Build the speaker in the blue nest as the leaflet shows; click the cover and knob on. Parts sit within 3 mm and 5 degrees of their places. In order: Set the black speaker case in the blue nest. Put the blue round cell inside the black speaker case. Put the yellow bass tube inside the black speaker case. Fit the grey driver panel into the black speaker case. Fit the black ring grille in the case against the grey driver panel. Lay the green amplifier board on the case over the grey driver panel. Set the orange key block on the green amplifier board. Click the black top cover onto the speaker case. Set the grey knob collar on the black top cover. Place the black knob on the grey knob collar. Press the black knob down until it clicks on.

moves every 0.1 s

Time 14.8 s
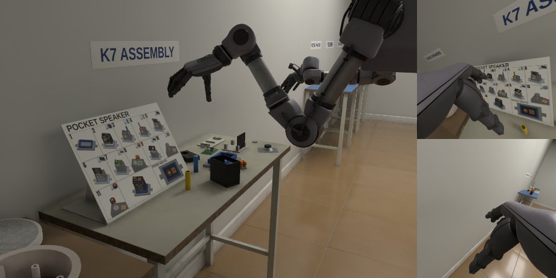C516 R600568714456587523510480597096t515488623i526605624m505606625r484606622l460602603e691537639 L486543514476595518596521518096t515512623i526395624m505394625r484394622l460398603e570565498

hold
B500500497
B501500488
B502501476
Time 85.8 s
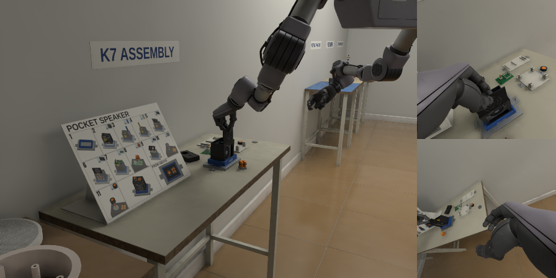C516 R630577669457541420433546559043t515518624i523576626m505576625r489540566l473537559e682532615 L519588589512595528581506442000t515461623i521447625m505450625r488458556l472460551e550511488

hold
L500500500
hold
L501503499501500503500
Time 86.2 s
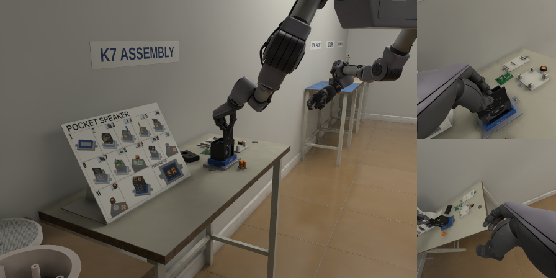C516 R629577669457541420433546559043t515518624i523576626m505576625r489540566l473537559e682532615 L519588589512595528581507442000t515461623i521447625m505450625r488458556l472460551e550511488

L502506499502500505500
L503509498503500504500
L502510499502500503500
L500511499t501480492m500509496
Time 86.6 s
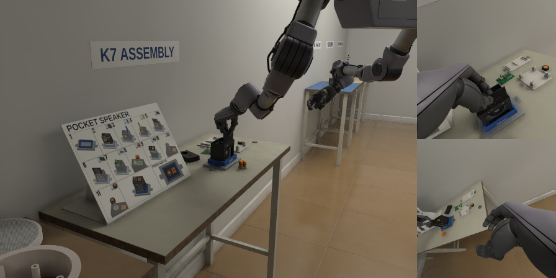C516 R629577669457541420433546559043t515518624i523576626m505576625r489540566l473537559e682532615 L520592588506595531581513443000t515461623i521447625m505450625r488458556l472460551e555515488

L501511500
L500510500
L500509500
L499508500
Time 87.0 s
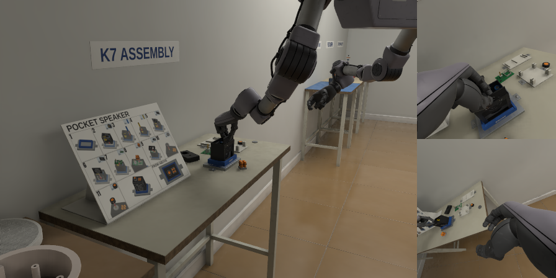C516 R629577669457541420433546559043t515518624i523576626m505576625r489540566l473537559e682532615 L520596588506595530581513443000t515461624i521447625m505449625r488458556l472460551e558518490

L500507500
hold
L500502500
hold
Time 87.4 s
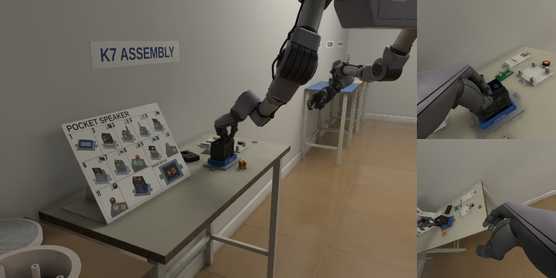C516 R629577669457541420433546559043t515518624i523576626m505576625r489540566l473537559e682532615 L520598588506595531581513443000t515461624i521447625m505450625r488458556l472460551e559519491

hold
Lt502485494i499509497m500507496
Lt500495498i500503499m500503499
Lt500501500i500499500m500499500
hold
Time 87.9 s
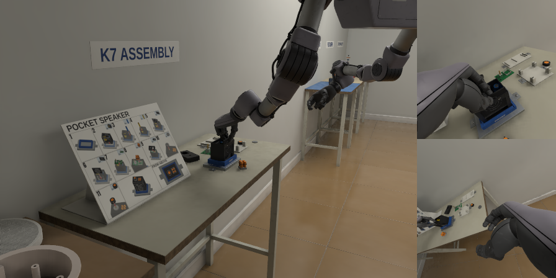C516 R629577669457541420433546559043t515518624i523576626m505576625r489540566l473537559e682532615 L520598588506595531581513443000t515462624i521447625m505449626r488458556l472460551e559519491

Li500499500m500499500
Lt500501500i500499500m500499500
Lt500503500i500497500m500497500
Lt500505500i501495500m500493500r500501503l500501502
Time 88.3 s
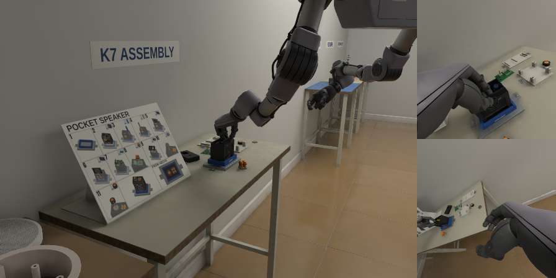C516 R629577669457541420433546559043t515518624i523576626m505576625r489540566l473537559e682532615 L520598588506595531581513443003t515464624i521445625m505447626r488458556l472460551e559519491

Lm500493500r500501505l501502505
Lt500502500i500497500r500501505l501502506
L500498500t500499501r500501506l500501505
L500493500i500499500r500501505l500500504
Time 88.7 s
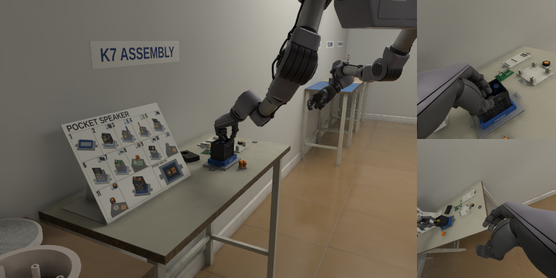C516 R629577669457541420433546559043t515518624i523576626m505576625r489540566l473537559e682532615 L520597588506595531581513443012t515468624i522440625m505440626r489459562l473462557e559519491

L500488500t500499500r500501504
L500491500
hold
L500500500
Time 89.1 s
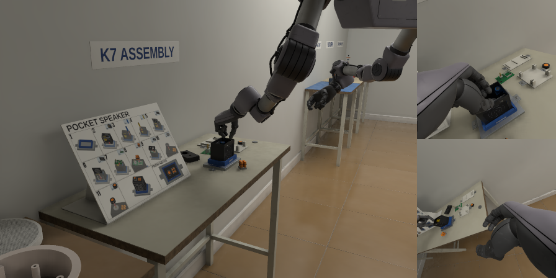C516 R629577669457541420433546559043t515518624i523576626m505576625r489540566l473537559e682532615 L520594588506595531581513443012t515466624i522440625m505440626r489460566l473462559e557517489

hold
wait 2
Lt500502501i500498501m500500499
Lt500511502i501487503m500508492
Lt500527503i503471503m500518475
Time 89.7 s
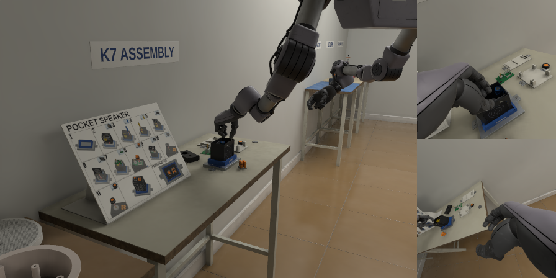C516 R629577669457541420433546559043t515518624i523576626m505576625r489540566l473537559e682532615 L519594588506595531581513443016t515470625i522435627m505442623r489460566l473462559e557517489

Lt500537499i503463499m500516460
Lt501534496i503470496m500507461
Lm500500478
Lm500499492
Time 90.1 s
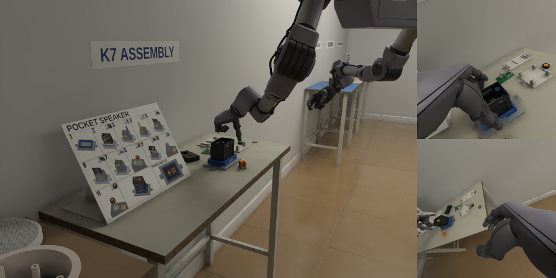C516 R629577669457541420433546559043t515518624i523576626m505576625r489540566l473537559e682532615 L519594588506595531581513443067t515509624i526398625m505457578r489460566l473462559e557517489

Lt500503499m500499496
hold
hold
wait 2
L494499508501498499500t500491502i500504501
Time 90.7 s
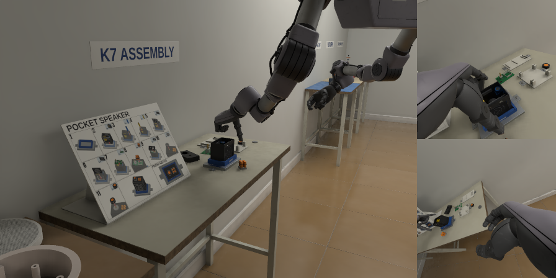C516 R629577669457541420433546559043t515518624i523576626m505576625r489540566l473537559e682532615 L519594588506595531581513443071t515512623i526396625m505456574r489460566l473462559e557517489

L487499516501496497500t499488502i499507501
L480498525501493495500t499486501i499509500
L475498529501490494500t500488500i500506499
L470499534502486492500t500490499
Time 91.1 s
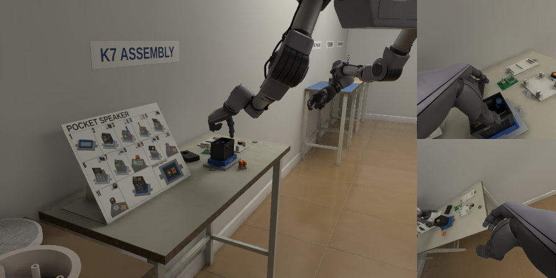C516 R629577669457541420433546559043t515518624i523576626m505576625r489540566l473537559e682532615 L512593597510594533587508451049t515497625i525408627m505456574r489460566l473462559e554522497

L468502536502484490500t500491500i499504499
L469510537502483489500t500490500i499507500
L473518535502483489500t500489500i499510500
L481526529502486491500t500491500i499511500
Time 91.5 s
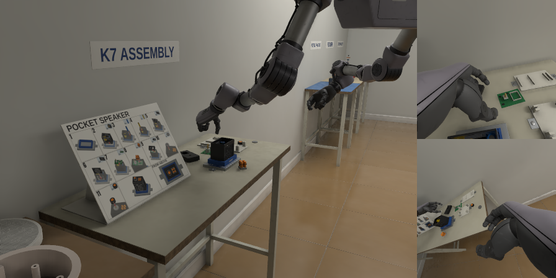C516 R629577669457541420433546559043t515518624i523576626m505576625r489540566l473537559e682532615 L499597612516591539596495473033t515485624i524416626m505456574r489460566l473462559e552531516

L489529522501490494500t500492500i499511500
L495528515500494497500t500493500i499510500
L499522510500496499500t500499500i499506500
L500513504t500498500i499506500
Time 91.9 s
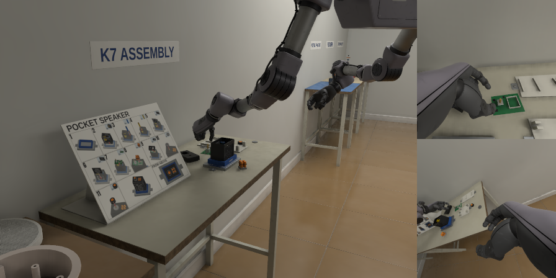C516 R629577669457541420433546559043t515518624i523576626m505576625r489540566l473537559e682532615 L497608620517589542598489483019t515476624i523428626m505456574r489460566l473462559e555536530

Li500504499
L499500499500500500500t501490498i499511497m500500498r500500498l500500499
Lt500498500i500501500m500500501r500500501l500500501
Lt500495499i499505499m500500499r500499500l500501500
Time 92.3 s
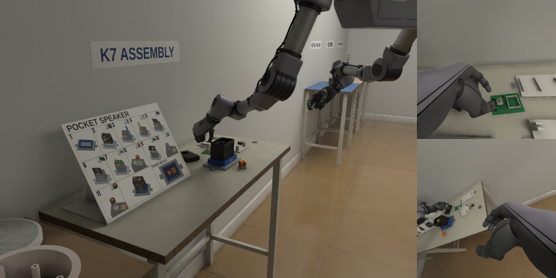C516 R629577669457541420433546559043t515518624i523576626m505576625r489540566l473537559e682532615 L497609620517589542598489483009t516471624i522437624m505456573r489460565l473462559e556536531

Lt499504501i500496501m500500501r500500501l500500501
hold
hold
L499500499t500501500
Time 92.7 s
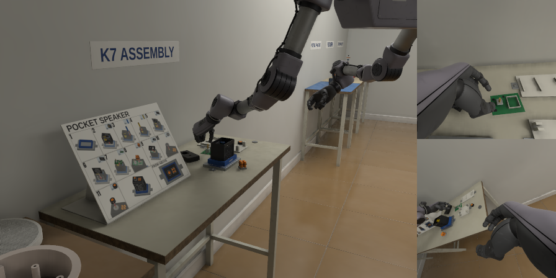C516 R629577669457541420433546559043t515518624i523576626m505576625r489540566l473537559e682532615 L497609620517589542598489483015t515474624i522433625m505456574r489460566l473462560e556536531

hold
hold
hold
L502505503
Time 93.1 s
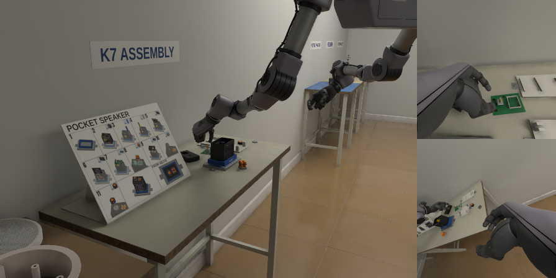C516 R629577669457541420433546559043t515518624i523576626m505576625r489540566l473537559e682532615 L496610620517589542598489483015t515474624i522433625m505456574r489460566l473462560e555536531

L504511506
L505515508
L505516508499500500500
L503515507
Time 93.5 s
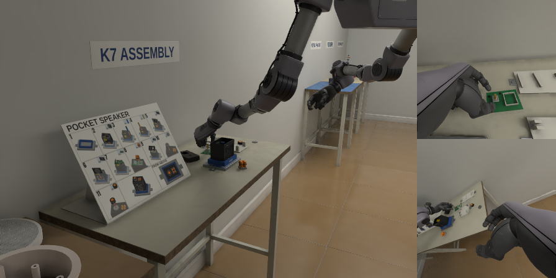C516 R629577669457541420433546559043t515518624i523576626m505576625r489540566l473537559e682532615 L498616623517589541598489483015t515474624i522433625m505456574r489460566l473462560e558538537

L503515508500500500500
L503514507
L503512505
L501507503
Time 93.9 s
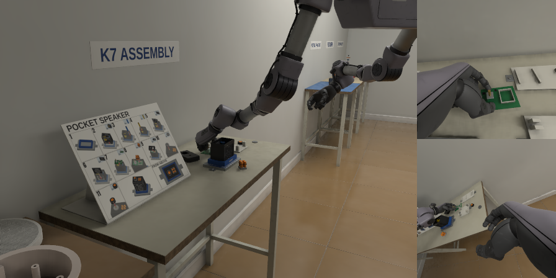C516 R629577669457541420433546559043t515518624i523576626m505576625r489540566l473537559e682532615 L499621626518589542598489483015t515474624i522433625m505456574r489460566l473462560e560539543

hold
hold
hold
Lt500498500i500501500
Lt500495500i499504500
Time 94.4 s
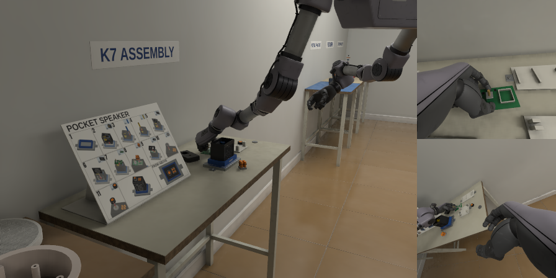C516 R629577669457541420433546559043t515518624i523576626m505576625r489540566l473537559e682532615 L499621626517589542598489483014t515474624i522433625m505456574r489460566l473462560e560539544

hold
Lt500495500i499504500
Lt500496500i499504500
Lt500496500i499504500
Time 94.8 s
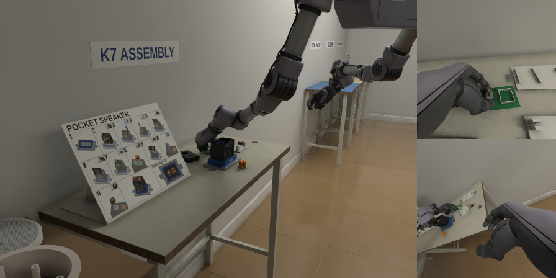C516 R629577669457541420433546559043t515518624i523576626m505576625r489540566l473537559e682532615 L499621626517589542598489483005t515468624i522439625m505456574r489460566l473462560e560539544

Lt500496500i499504500
Lt500499500i500501500
Lt501493498i499507498m500500499r500500499l500500499
Lt502487495i499513495m500500497r500500497l500500497
L501499500t502483494i499516493
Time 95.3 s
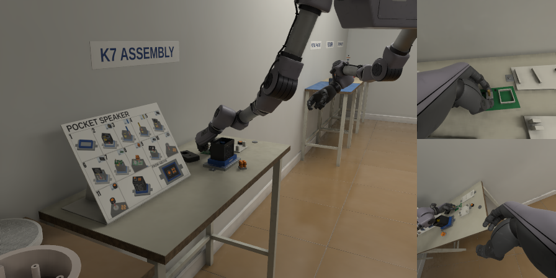C516 R629577669457541420433546559043t515518624i523576626m505576625r489540566l473537559e682532615 L499621626517589542598489483002t514466624i522440626m505456573r489460565l473462559e560539544

L501493500m500500497r500500497l500500497
L500486499t503484495i499516494m500500497r500500497l500500498
L500477496500500499500m500500497l500500498
L502471491t505484495m500500497r500500497l500500498
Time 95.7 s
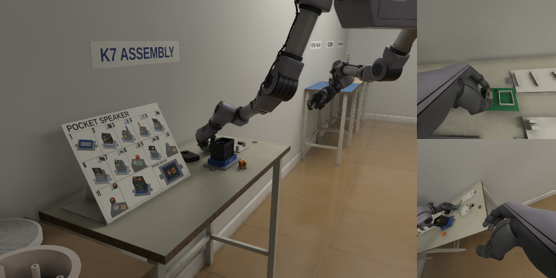C516 R629577669457541420433546559043t515518624i523576626m505576625r489540566l473537559e682532615 L499616625518589542598488483001t513465624i522441625m505456569r489460561l473462556e559539539

L505464483500501497500
L508459474501501496500m500500497r500499497l500499498
L510461463501501495500
L513466456501501494500m500500497r500499498l500499498
